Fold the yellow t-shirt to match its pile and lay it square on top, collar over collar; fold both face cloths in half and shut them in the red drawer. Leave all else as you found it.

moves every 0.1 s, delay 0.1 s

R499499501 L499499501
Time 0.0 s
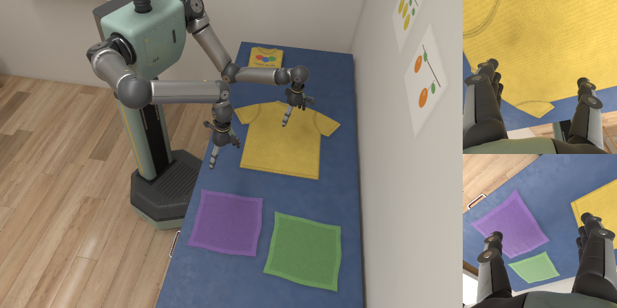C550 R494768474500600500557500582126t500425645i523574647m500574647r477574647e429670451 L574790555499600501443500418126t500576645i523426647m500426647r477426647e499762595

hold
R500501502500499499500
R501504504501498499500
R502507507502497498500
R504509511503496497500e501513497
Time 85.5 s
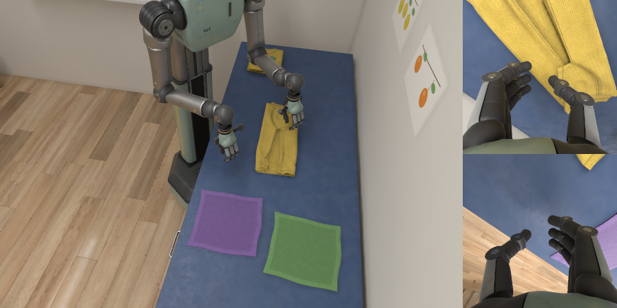C550 R497797497504600495564493424028t500476645i523522646m500522647r477522647e425759555 L573797547505600495436507577029t500524645i523478646m500478647r477478647e532759629

R502496500499494499500t500499500i500501500m500501500r500501500 L501496495500494500500t500501500i500499500r500499500
R504494500499490499500 L503495492500490500500
R505493499499487499500i500501500m500501500 L504495491499487500500t500501500i500499500m500499500
R507491499499485499500i500501500 L504493488499485500500
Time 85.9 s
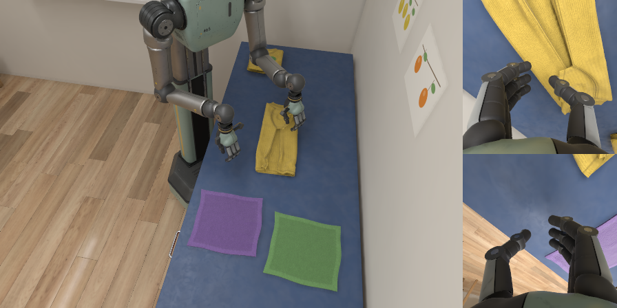C550 R499796497505600494572492431030t500475645i523523646m500523647r477523647e426759556 L574796544505600495428507569029t500524645i523477646m500477647r477477647e535758627

R508490499499484499500t500499500i500501500m500501500r500501500 L504492487499484500500t500501500i500499500m500499500r500499500
R508491499499483499500 L504492486499483500500m500499500
R508491499499483499500t500499500i500501500m500501500 L503492486499482500500t500501500i500499500m500499500r500499500
R508491500499483499500 L503493486499483501500t500501500
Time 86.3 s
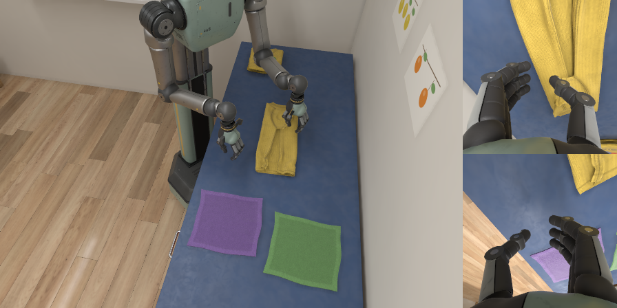C550 R503792497508600494587490452031t500475645i523524646m500524647r477524647e430759556 L576793538507600495413508549031t500525645i523476647m500476647r477476647e540757622

R508492500498483499500t500499500i500501500m500501500r500501500 L502493486499483501500t500501500i500499500m500499500r500499500
R508492500498483498500i500501500 L502493486499483500500t500501500
R508492499499483498500t500499500i500501500m500501500 L502493487500483500500t500501500i500499500m500499500r500499500
R509492499499483499500i500501500r500501500 L501493487500483500500t500501500i500499500m500499500
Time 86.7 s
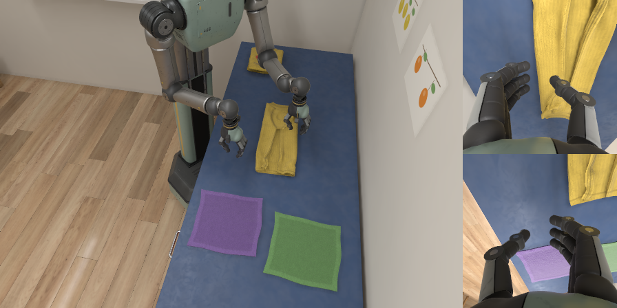C550 R506789496511599494596488476033t500474645i523525647m500525647r477525647e434759558 L578790532507600496403508525033t500526645i523475647m500475647r477475647e544755615

R509492500499483499500t500499500m500501500 L501493486499483500500t500501500i500499500m500499500r500499500
R509493501499483499500i500501500m500501500 L501493487499483500500t500501500i500499500m500499500
R509493500498483499500t500499500r500501500 L499493487499483500500t500501500i500499500m500499500r500499500
R509493500498483499500t500499500i500501500m500501500 L499494487499483500500t500501500i500499500
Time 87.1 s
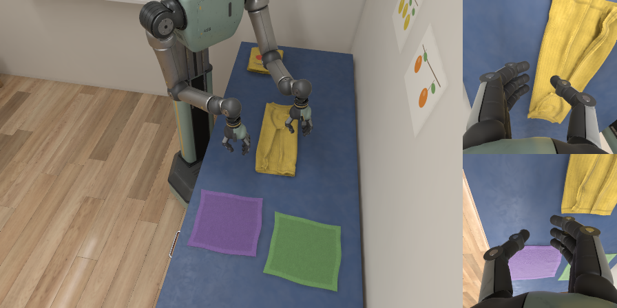C550 R511786496514599495599486502035t500473645i523526647m500526647r477525647e440759559 L579788526508600498400508498035t500527645i523474647m500474647r477474647e548752609

R509493500499483499500 L499494487499483500500t500501500m500499500r500499500
R509494500499483499500t500499500i500501500m500501500r500501500 L499494488499483500500t500501500i500499500
R510494500499483499500e511498498 L498494488499483500500
R510495501499483499500e508499493 L497494488499483501500
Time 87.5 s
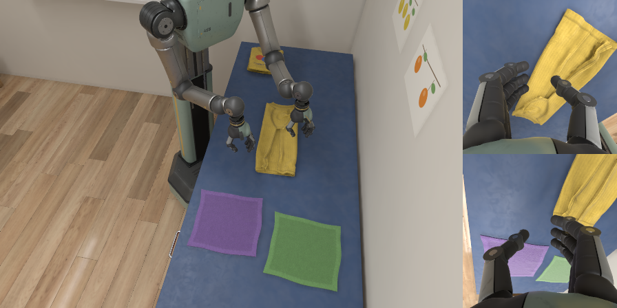C550 R515783496516599497595486528036t500472645i523526647m500526647r477526647e446758560 L579786520509600499404508472037t500528645i523473647m500474647r477474647e551749603

R510495501499483500500 L496495488499483502500
R509494500498483501500e508498490 L497495488500483502500
R510494501498483501500e506498488 L497495488500483502500
R511496501498483501500 L497495488499483502500
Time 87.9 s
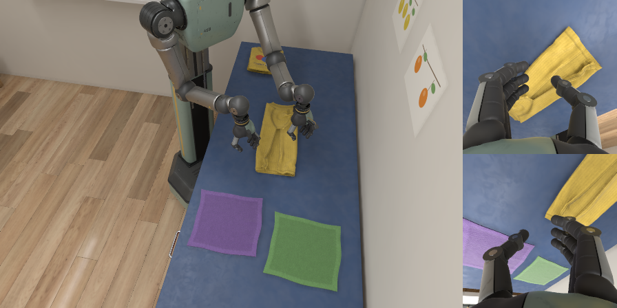C550 R519781496516599498585487552037t500472645i523527647m500527647r477527647e449757557 L578783514507600500415506448037t500528645i523473647m500473647r477474647e552745596

R511495501498484501500 L496495488499483502500
R511495502498483502500e508497489 L495494488499483503500
R511495502498483502500e507497487 L496495488499483503500
R511496501498483501500e508497488 L495495488499483502500
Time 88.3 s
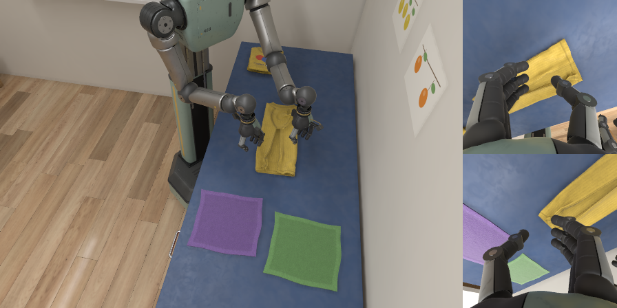C550 R525779496513599499569492572037t500472645i523527647m500527647r477527647e453757553 L577782509503600500431502428037t500528645i523473647m500473647r477473647e552741589

R512496501499483501500e508497489 L495495488500484502500
R512496502499483501500 L495496488500484502500
R512495503498483501500 L494495488499483502500
R512496503498483502500e508497489 L494496489499483502500
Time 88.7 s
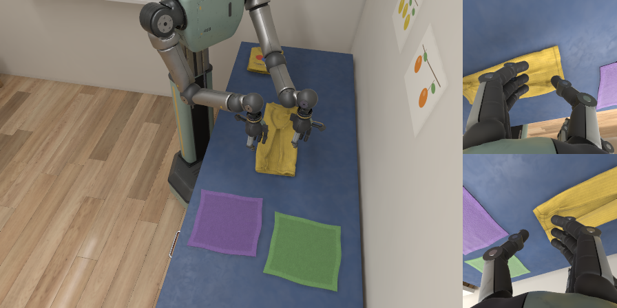C550 R530778497512599500548495588037t500472645i523527647m500527647r477527647e456755549 L575780503500600500451500413037t500528645i523473647m500473647r477473647e550737582

R512496503498484502500e506497486 L494496489499483502500
R512497502498485501500e506496488 L493496489499484502500
R510497502499486500500e507496493 L494496491499486502500
R508498502499489500500e507497495 L495497493500489502500
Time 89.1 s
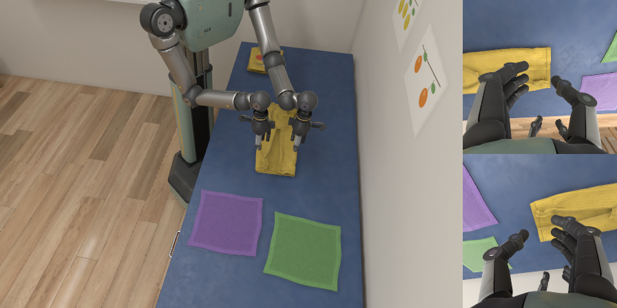C550 R535777498509600499526499597037t500472645i523527647m500527647r477527647e459754545 L572779497497600498474497403037t500528645i523473647m500473647r477473647e548734576

R506498502499492501500e505498495 L496498496500492501500
hold
hold
hold
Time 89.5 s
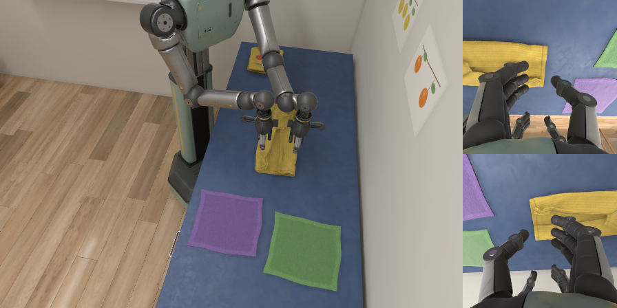C550 R537776498508600499516500599037t500472645i523527647m500527647r477527647e461753543 L571779495496600497484497401037t500528645i523473647m500473647r477473647e546732573

hold
hold
R499499502
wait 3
R500501501 L500500501
R500506501e501506499 L500505501e499504497
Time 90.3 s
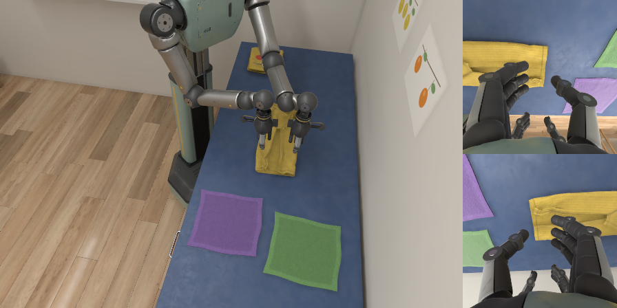C550 R537776499508600499517500599037t500472645i523527647m500527647r477527647e460753543 L571779495496600497484497401037t500528645i523473647m500473647r477473647e546732573

R499513501e501514499 L499513501e499512497
R499520501e501520499 L499520501e498518497
R500524500e500521500 L500524501e496520497
R500524501e500521500 L500524501e496520498
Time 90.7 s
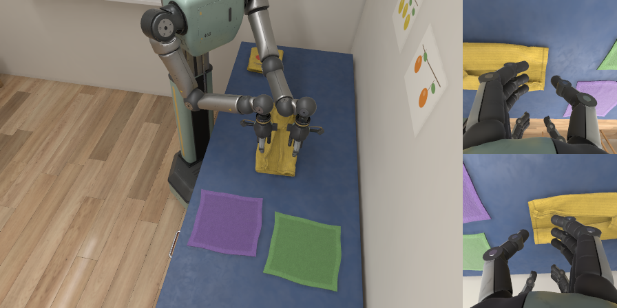C550 R537783499508600499517500599037t500472645i523527647m500527647r477527647e460759543 L571786495496600497484497401037t500528645i523473647m500473647r477473647e546737573

R499522501e501520500 L499522502e497520498
R499520501e501520500 L499519502e498519498
R500518501e501519499 L499517501e499518498
R500517501e502519499 L499517501e499518498
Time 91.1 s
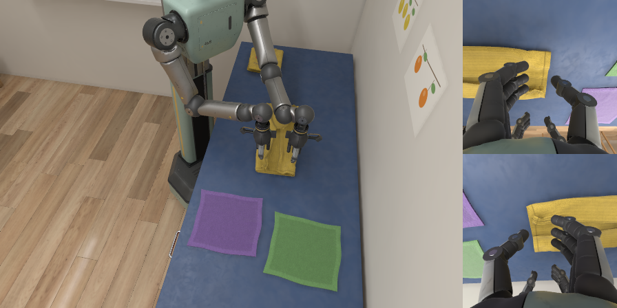C550 R537794499508600499517500599037t500472645i523527647m500527647r477527647e460768544 L571796496496600497484497401037t500528645i523473647m500473647r477473647e545746573

R499518501e501519499 L499518501e499519498
R499519501e501520499 L500518501e499519498
R499520501e501520499 L500519501e499519498
R500517501e502520499 L500516501e501519498
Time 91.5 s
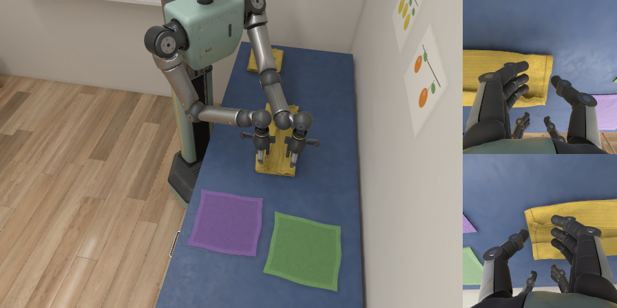C550 R537802499508600499517500599037t500472645i523527647m500527647r477527647e460777544 L571805495496600497483497401037t500528645i523473647m500473647r477473647e545755573

R500510501e503516498 L499510501e503515499
hold
hold
hold
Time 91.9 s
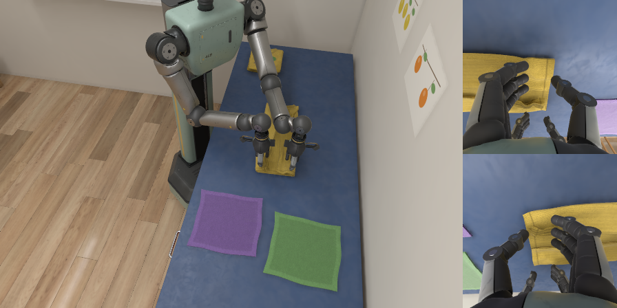C550 R537806499508600499517500599037t500472645i523527647m500527647r477527647e460783543 L571808495496600497484497401037t500528645i523473647m500473647r477473647e546761573

hold
hold
hold
Le497503502
Le495507505
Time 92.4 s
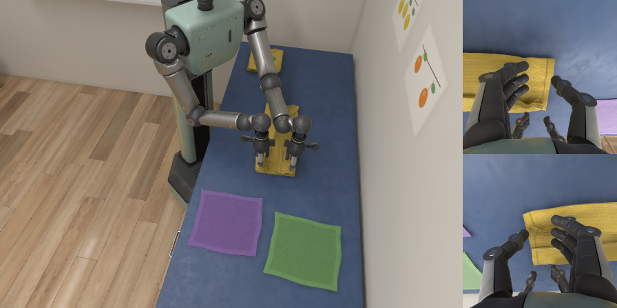C550 R537806499508600499517500599037t500472645i523527647m500527647r477527647e460783543 L571809495496600497483497401037t500528645i523473647m500473647r477473647e546761573

Le495508506
Le495507505
Le495506504
Le495505504
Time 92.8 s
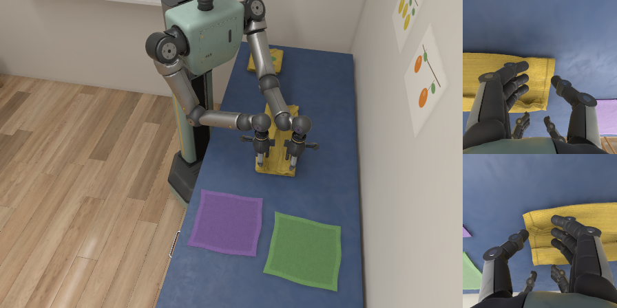C550 R537806499508600499517500599037t500472645i523527647m500527647r477527647e460783543 L571809495496600498483497401037t500528645i523473647m500473647r477473647e545765576

R500500500
R500502501 L499501502e496502502
R500504501 L498504502e495502502
R500505501500500501500t500499500i500501500m500501500 L497505502501500499500t500501500m500499500r500499500e497501500
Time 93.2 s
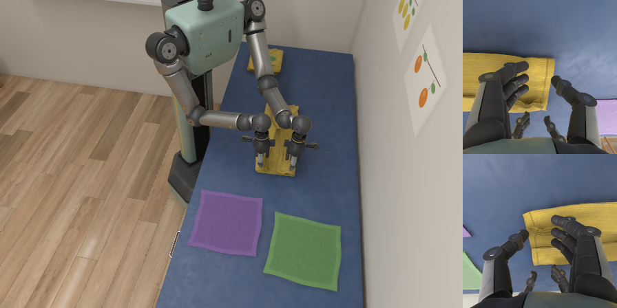C550 R538806499508600499517500599037t500472645i523527647m500527647r477527647e460783543 L571809495496600497483497401037t500528645i523473647m500473647r477473647e543767578

R501505501 L497504501e498500499
R501505501 L498504501
R501505501500500501500 L498505501
R500505501 L498505502501500499500
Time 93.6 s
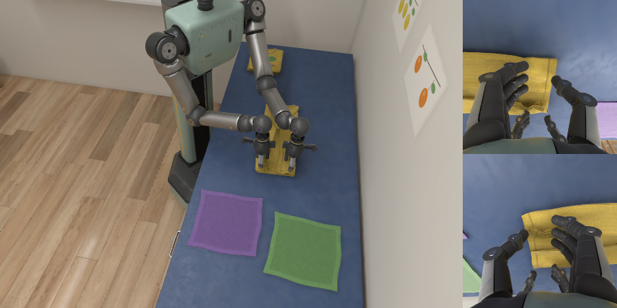C550 R538809499507600499517500599038t500471645i523527647m500527647r477527647e460783543 L570811496497600499483498401038t500529645i523473647m500473647r477473647e542767578

R500504501 L498504502
R500505501r500501500 L499504501i500499500
R500505501500500501500 L499505501501500500500
R500505501 L499505501
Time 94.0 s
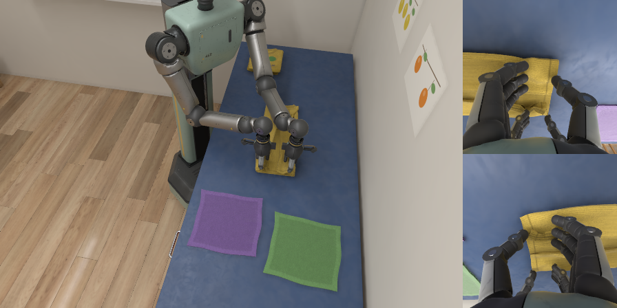C550 R538811499506600499517500599039t500471645i523528647m500527647r477527647e460783543 L570814496498600500483499401039t500529645i523473647m500473647r477473647e541768578

R500505501 L499505501500500499500
R499505501 L499505501
R499504501 L499505501
R500505501 L499505501
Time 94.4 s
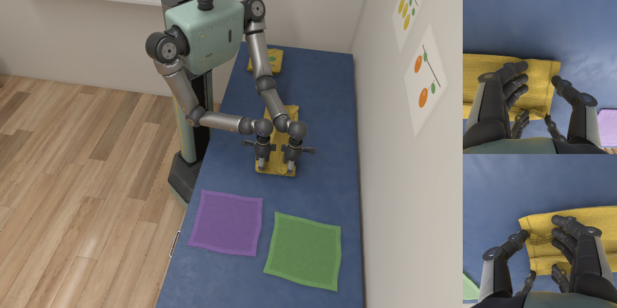C550 R539814499505600499517500599039t500471645i523528647m500527647r477528647e460783543 L569816496498600500483500401039t500529645i523472647m500473647r477473647e541768578

R500505501 L500505501
R499505501 L500504501
R499505500 L500504501
R500499501 L500499501
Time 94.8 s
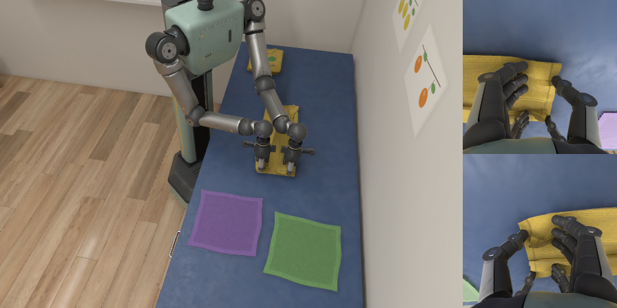C550 R539816499505600499517500599038t500471645i523528647m500527647r477527647e459783543 L569819496498600500483500401039t500529645i523472647m500473647r477473647e540768578

Rt500499500r500501500
R500500500 Lm500499500
Rm500501500
hold
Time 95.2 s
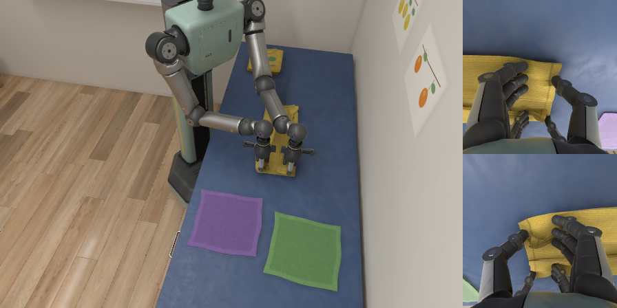C550 R539816499505600499517500599039t500471645i523528647m500528647r477528647e460783543 L569818496498600500483500401039t500529645i523473647m500472647r477473647e540768578

hold
Rt500499499
R499500501r500500499
R499501501 L499500501
L499501501
R499501500 Lr500499500
L500501501t500501499
R500502501t500501500i500499500m500499500 L500502501r500499499
Rt500505499i500497499m500497499r500498500
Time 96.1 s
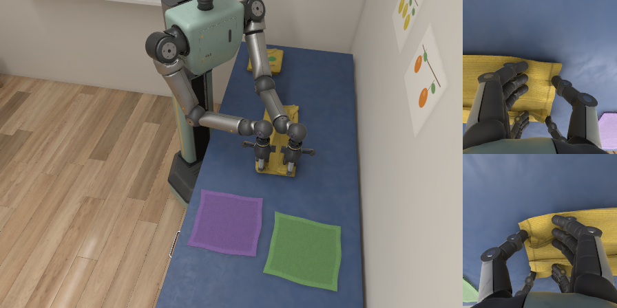C550 R539816499506600499517500599040t500470644i523528647m500528646r477528646e459783543 L569819496498600500483500401039t500529645i523473647m500473646r477473647e540768578

Ri500496499 Lt500501500
Rt500509499i500495499m500495500r500496500
R499501501t500510498i500494499m500494499r500495499 Lt500496499i500503499m500502499r500502500
Rt500509498i500494499m500494499r500494499 L500502502t500490498i500505499m500505499r500504500
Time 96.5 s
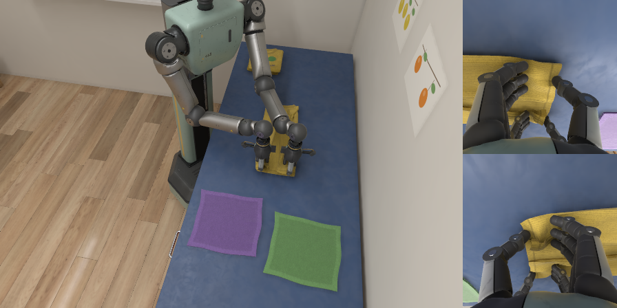C550 R539816499505600499517500599031t500476643i523524646m500525646r477525646e460783543 L569819496498600500483500401039t500530644i523473646m500473646r477472646e540768578

R500501502t500508498i500494499m500494499r500494499 L500502503t500487497i500507499m500506499r500506499
R500501502t500506499i500494500m500494500r500495500 L500501503m500506499r500506499
R500501502i500495500r500496500 L500501503t500492498i500506499m500506499r500506499
R500502501t500504499i500495499m500495500r500496500 Lt500494499i500505499m500505500r500505500
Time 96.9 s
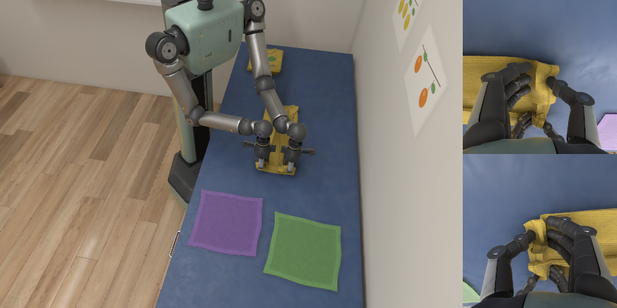C550 R539816500505600499517500599016t500485642i523518645m500518645r477519645e459784544 L570819497498600501483500401022t500518642i523479645m500478645r477478645e540768579

R500502501t500503500r500496500 L499501502t500495499i500505499m500505500r500504500
R500501502t500504500i500496500m500496500 Lt500496500i500504500m500504500r500504500
Ri500496500r500497500 L500501502t500496500i500504500m500504500r500504500
R500502502t500504499i500496500m500496500r500497500 L500501502t500496500i500504500m500504500
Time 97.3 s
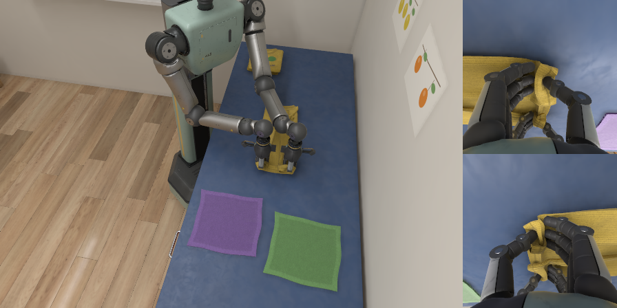C550 R539816500505600499517500599009t500488642i523514645m500514645r477515645e459784544 L570819497498600500483500401012t500513641i523484645m500484645r477483645e540769579

Rt500504499i500496500m500496500r500497500 L500502502t500496499i500504500m500504500r500503500
R499501502t500505499m500496500r500497500 L500502502t500496499i500504500m500504500r500503500
Ri500496500m500496500r500497500 L500501502t500496499i500504500m500504500r500503500
R500502502t500505498i500496499m500496499 Lt500496499r500503500
